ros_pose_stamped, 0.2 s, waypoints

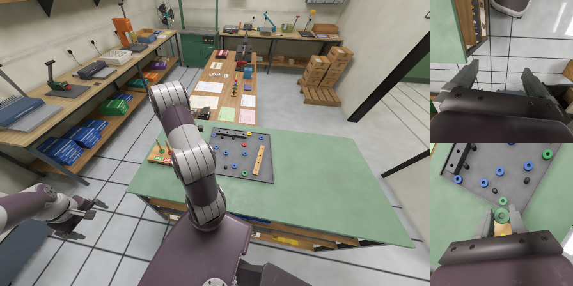R 263 -490 166, -31 -39 -87, -79 61 1, 34. L 435 13 212, 0 0 -100, -11 99 0, 94. Base. Head -65 50. Camera -25 -72 802, 27 -58 -77, -90 -43 0
right_pose: {position: {x: 0.2626, y: -0.4904, z: 0.1661}, orientation: {x: 0.429, y: -0.865, z: 0.111, w: 0.234}}
right_gripper: {position: 0.0342}
left_pose: {position: {x: 0.4347, y: 0.0127, z: 0.2122}, orientation: {x: 0.057, y: -0.998, z: 0.001, w: 0.001}}
left_gripper: {position: 0.0940}
base: {forward: 0.0000, left: 0.0000, turn_left: 0.000}
head: {pan: -1.131, tilt: 0.873}

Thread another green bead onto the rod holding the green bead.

right_pose: {position: {x: 0.3077, y: -0.4814, z: 0.1973}, orientation: {x: 0.495, y: -0.832, z: 0.123, w: 0.217}}
right_gripper: {position: 0.0000}
left_pose: {position: {x: 0.4348, y: 0.0127, z: 0.2122}, orientation: {x: 0.057, y: -0.998, z: 0.001, w: 0.001}}
